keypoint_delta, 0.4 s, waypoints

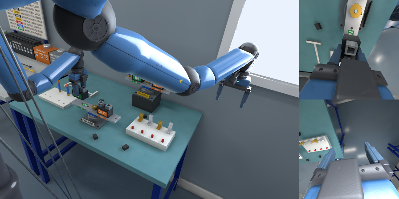R 403 460 752, 0 100 0, 88 0 -47, 94. L -331 620 976, 0 100 0, -46 0 -89, 46. Base. Camera 779, 5 55 84, 100 -10 0

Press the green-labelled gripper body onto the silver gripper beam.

R500500499 L525524486504501509495501492 B500500500
